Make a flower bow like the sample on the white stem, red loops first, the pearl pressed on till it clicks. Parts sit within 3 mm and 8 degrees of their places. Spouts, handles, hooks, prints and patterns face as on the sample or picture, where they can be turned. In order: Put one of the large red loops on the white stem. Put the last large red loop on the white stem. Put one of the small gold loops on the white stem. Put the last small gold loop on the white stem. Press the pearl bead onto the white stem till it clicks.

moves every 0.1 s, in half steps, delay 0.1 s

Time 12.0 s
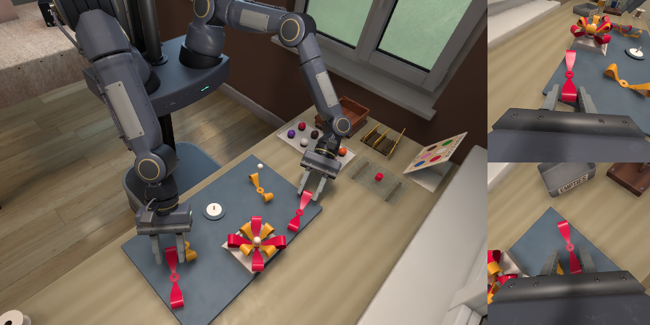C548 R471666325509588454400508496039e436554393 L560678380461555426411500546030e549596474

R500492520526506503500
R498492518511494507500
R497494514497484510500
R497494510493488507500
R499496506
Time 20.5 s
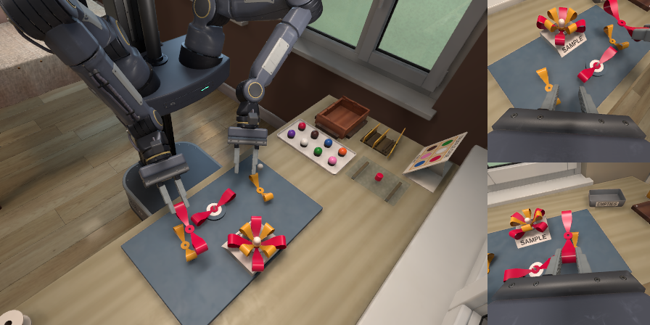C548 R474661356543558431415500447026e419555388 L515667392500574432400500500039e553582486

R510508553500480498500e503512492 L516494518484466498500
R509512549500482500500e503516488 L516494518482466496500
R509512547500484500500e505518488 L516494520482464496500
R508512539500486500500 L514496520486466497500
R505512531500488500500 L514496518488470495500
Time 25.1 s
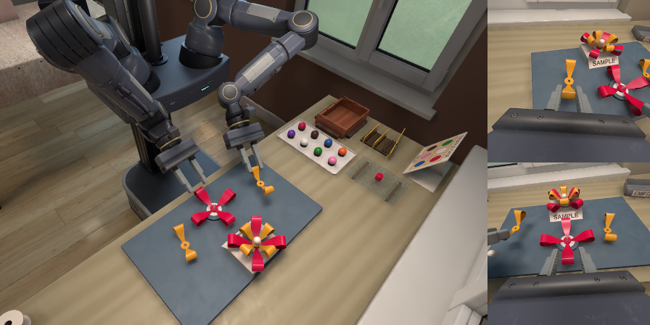C548 R482667378557558441427501431039e427564384 L522666395536559427410500456026e556599483

R462492420500526502500 L452490475498532500500
R461498413500526500500 L447498472498536500500
R464498420502524500500e485490506 L447500472500536500500
R474498439502520500500 L448498474500534500500
R484498464500512500500 L454498477500530500500
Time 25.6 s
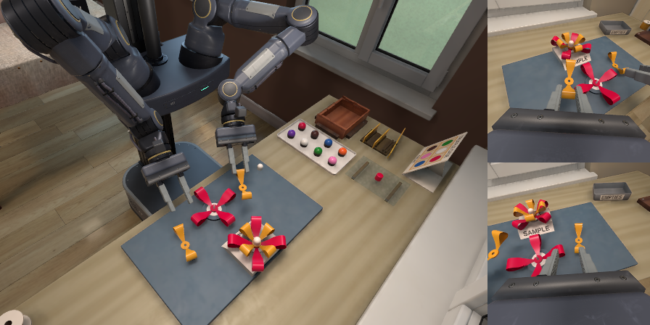C548 R473665358542558431414500448039e420559386 L510663388515558420402501482026e554596482

R492498485 L463498484500524502500
L477498491500516502500
R500498502 L490498497
R500498502500502500500
L500498502
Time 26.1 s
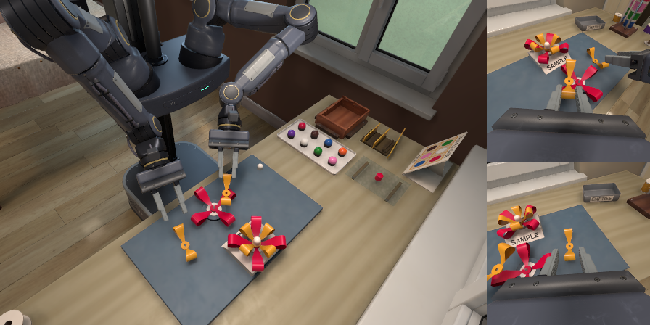C548 R470665353538559429412500453039e419558386 L502663384499558419400500501026e553594480

hold
hold
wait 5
R500500502 L494500497
R500504500 L487502493
R500508498 L475504485500498498500
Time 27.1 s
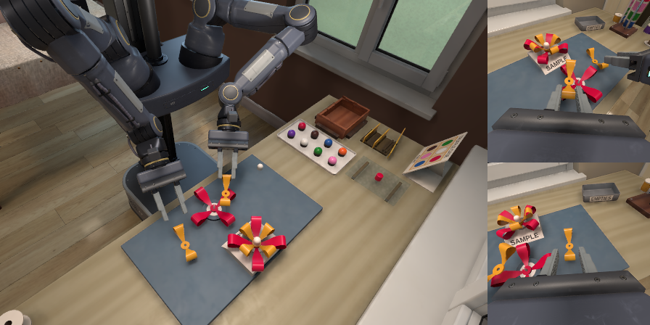C548 R471666353538559428411501454039e420559386 L501663383499558419400500501026e553595480

R502512498 L466506480
R502518496 L466510480500498500500
R505522494 L474514483
R505524492 L485518492
R505524494 L496522500498498500500
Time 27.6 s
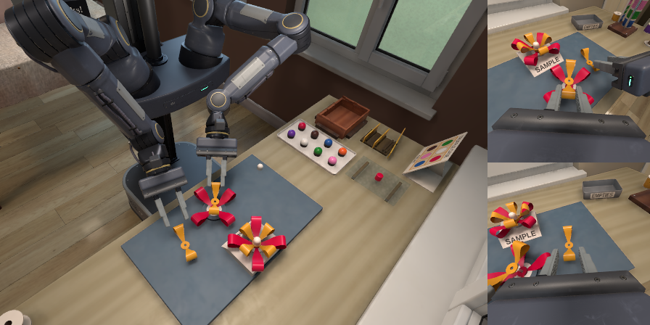C548 R471670351538559428411501454039e421563384 L494666378501559419400500499026e547598472

R503518494 L500522502
R502514496 L500520502500500500500
R502510498 L500516502
R502504500 L500510502
R500500502
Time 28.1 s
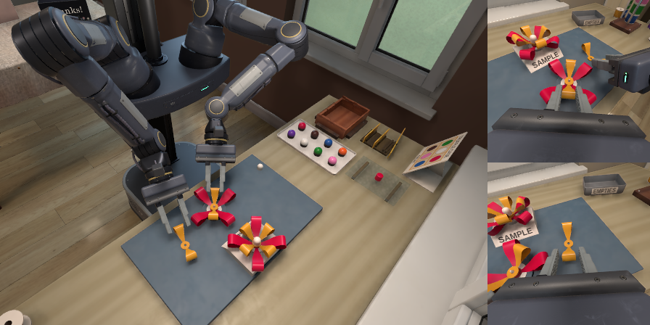C548 R472675350538559428411501454039e422568381 L493672378501558419400500499026e547603471

hold
R500498502500498500484 L500498504500500500510
L500498504500500500509
hold
hold
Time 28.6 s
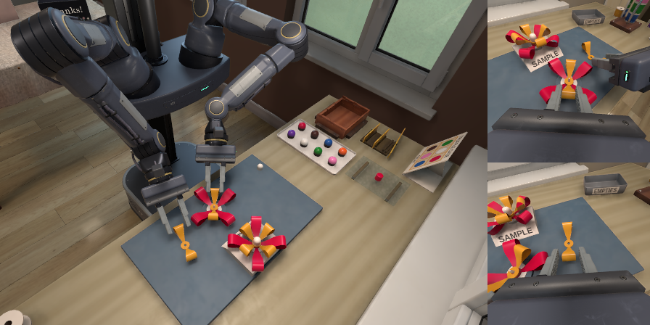C548 R472675350538559429412501453037e422568381 L493672378501559419400500499026e547604471

hold
hold
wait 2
R500488502 L500496502
R500472502 L500492504
R500450504 L499484508
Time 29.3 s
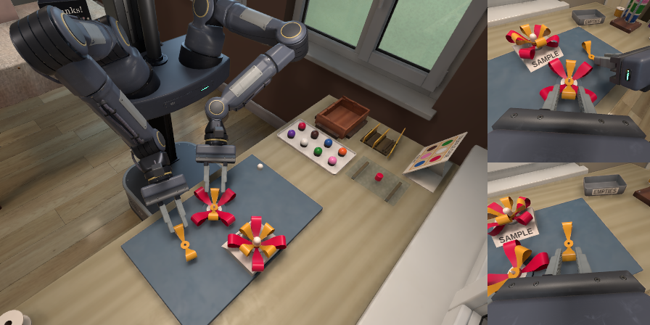C548 R472674350538559429412501453026e422568381 L493672378501559419400500499035e547604471

R502434504 L501476510
R502434504504494502500 L501470512
R503444506506486505500 L502468514
R505460511509478507500 L508470519502502500500
R507478513513472509500 L515476526504504500500
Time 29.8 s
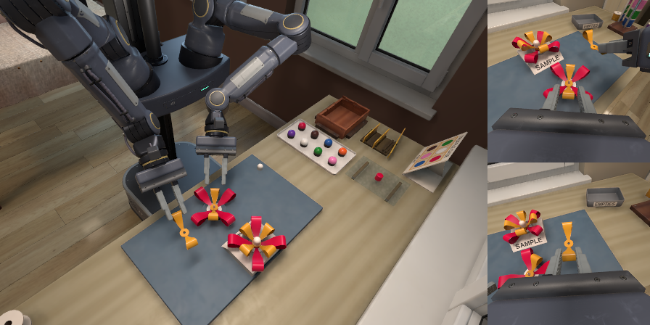C548 R473659351542562433415500447026e416553390 L494665380501559419400500499035e548598473

R505488513515468512500 L525486531506506501500
R504494515515466512500 L534496536508508501500
R504498515513466511500 L542502541510510499500
R506498517511464511500 L545506545512510499500
R504498515507466509500 L545508545512510499500
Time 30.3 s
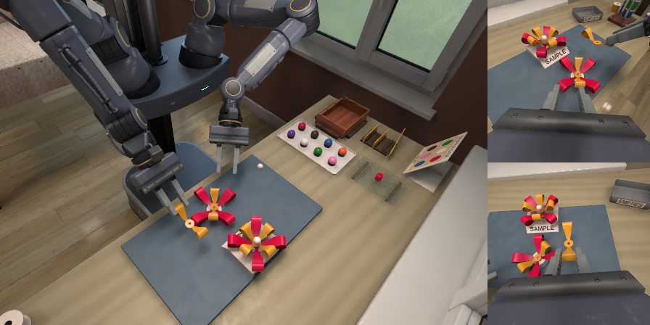C548 R474657354551574456435500424026e408547395 L502663389496564424400500506035e553589481

R504498515504466504500 L545510545512512499500
R504500515500466500500 L547510545510512499500
R505500513497466494500 L549508545510510499500
R507502513495466489500 L547510545512510497500
R507504513496466485500 L545510545512512497500
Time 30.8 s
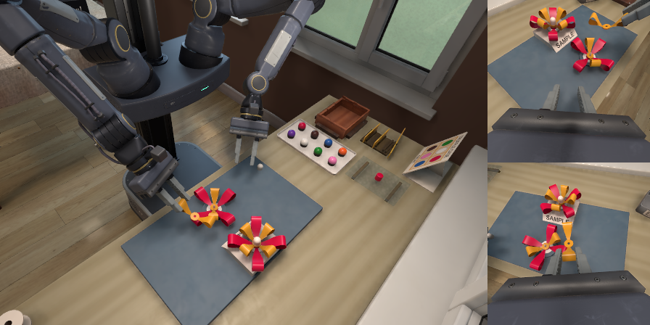C548 R476658357562575474461500408026e394553392 L515666401489572431401500516035e555577492

R509506513496466481500 L546508543512512497500
R509508513496466479500 L546508543510510497500
R507508513496470481500e423624490 L537506534508508497500
R505510513498472484500e434620497 L531506531508506499500
R503508508499480488500e460590500 L520502520506504499500
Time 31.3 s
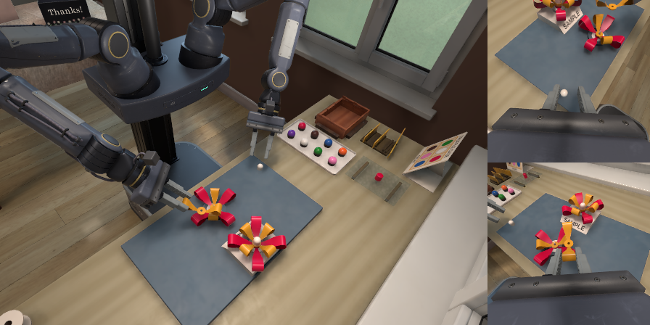C548 R478660360577563493490500400026e370580387 L526668411485578440403500525035e549562494

R503504506499486490500e482554500 L513502513504504498500
L507500509
hold
hold
hold
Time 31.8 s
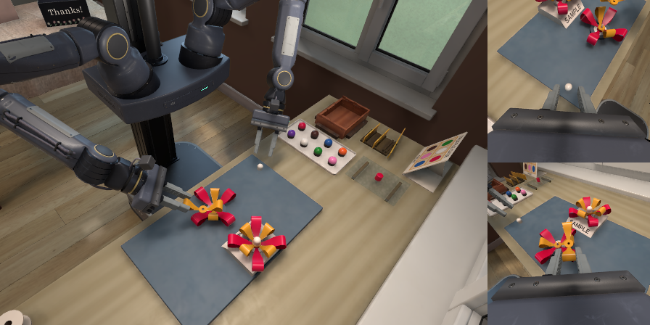C548 R478661361581559499499500400026e365593387 L529669413484580442404500527035e545558493

R500500504
hold
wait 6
R505500509 L498502500
R510502515 L498504500
R517506526 L498508498
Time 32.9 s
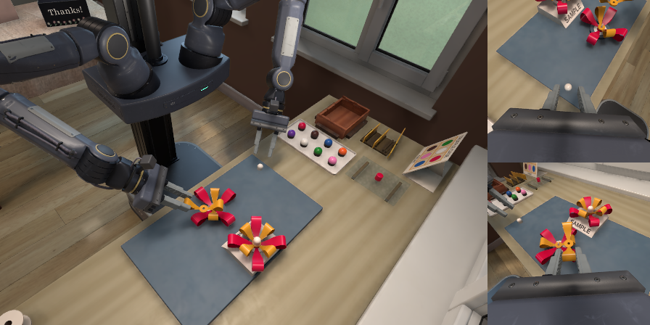C548 R479661362581559499499500400026e365592387 L528669413484580442404500527035e545558493

R525510533 L498512496
R526512535 L499518494
R521514530 L499522494
R512518521 L497524494
R505522511 L497524492
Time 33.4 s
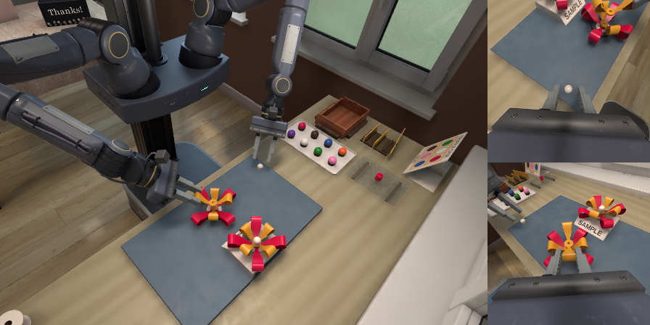C548 R484665369581559499499500400026e370591384 L528674411484580442404500527035e547563491

R502522504 L497520492
R500520502 L498516496
R500516502 L498510498
R500510502 L498506500
hold
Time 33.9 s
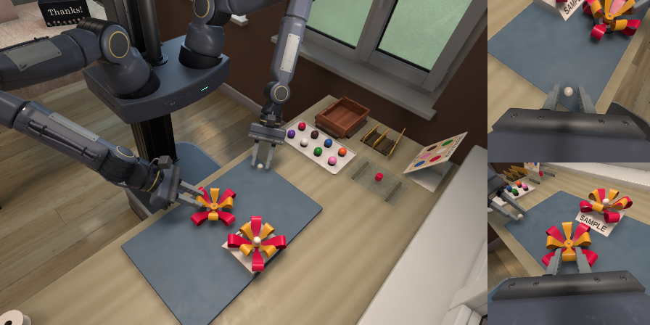C548 R485671370581559499499500400026e372595383 L527679409484580442404500527035e550569489

hold
R500498502500500500509 L500498502500500500465
hold
hold
hold
hold
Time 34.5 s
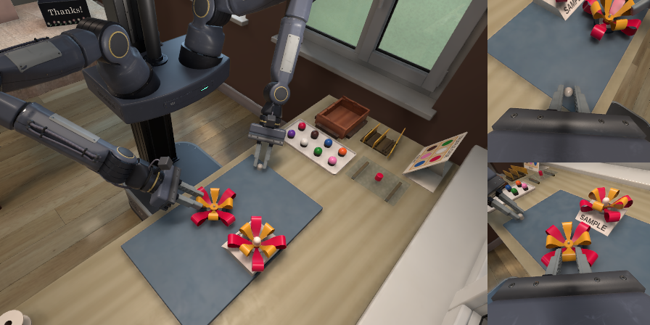C548 R485671369581559499499500400026e372596383 L527679409484580442404500527018e550569489

hold
hold
hold
R496490502 L500490502
R492478501 L500480502
R486462501 L500464502
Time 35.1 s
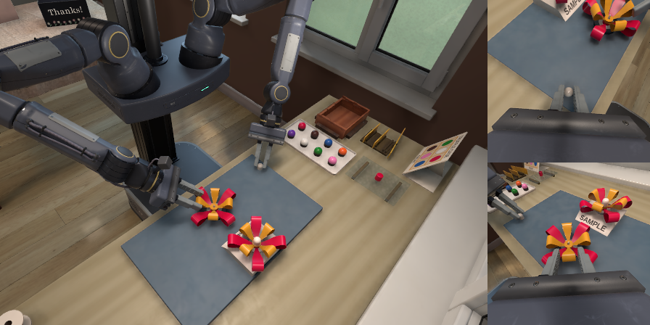C548 R484670369581559499499500400035e371595383 L528678409484580442404500527017e550569489

R478452498e476472520 L498454500
R461454486e457488530 L489450489500506500500
R443464472 L476456475500512500500
R428478456 L462470458500520500500
R419486447500500498500 L450484442500526500500
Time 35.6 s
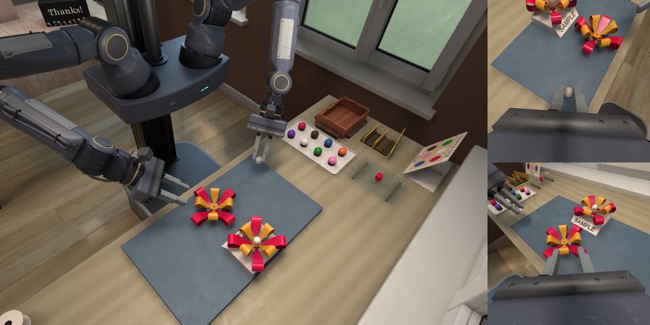C548 R474660365581559499499500400035e362590389 L524667405481580443405500533017e538556485

R414488441e450536539 L443492434500530500500
R412488440e458530536 L441494431498530500500
R412488442e467526531 L441494431498530500500
R413488445 L441494431500532500500
R419490447 L444494436500530500500
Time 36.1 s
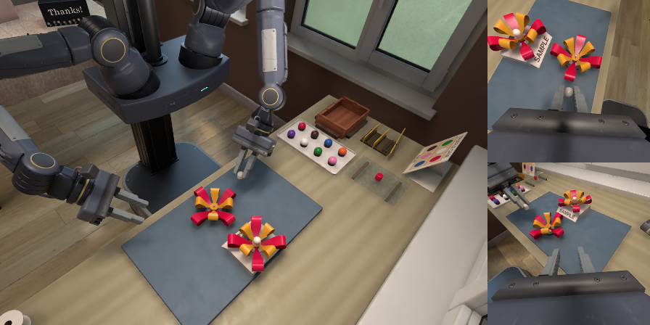C548 R451657349581558499499500400035e350598400 L509665387466580451418500557017e523558469

R425492450500500498500 L452496445498526500500
R446492462 L466496462498518500500
R464492476 L478496476498512500500
R485494492 L491496491
hold
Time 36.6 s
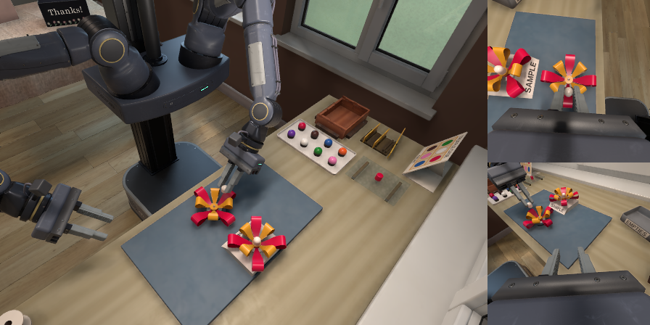C548 R436655338582557500499501400035e347600402 L499664375458580458430501571017e514565459

L500498502
hold
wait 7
L494500497
L489504493
L482512484
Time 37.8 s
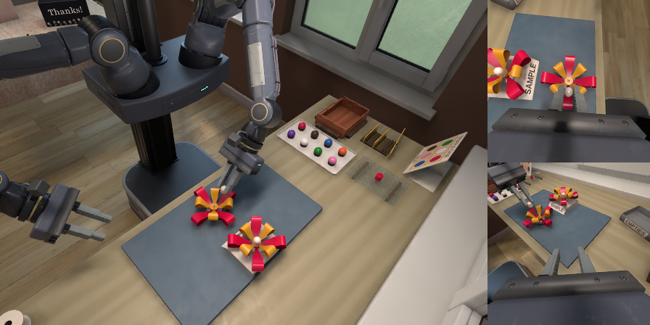C548 R435655338582557499499501400035e347600402 L499664375458580457430501571017e513566458

L476516477
L474518477
L480520484
L489520493
L496520498
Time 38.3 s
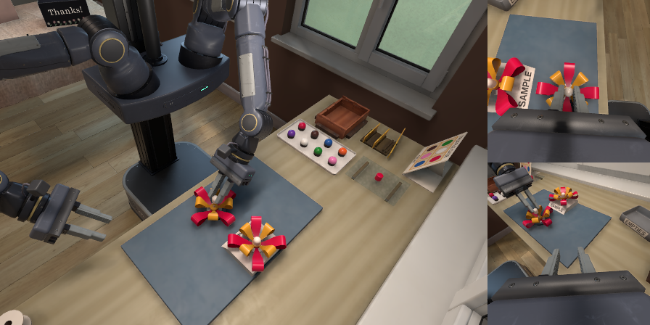C548 R435655338582557499499501400035e347600402 L493669369458580458430501571017e510572454

L500520502
L500518502
L498518502
L498518502
L498520502502500500500
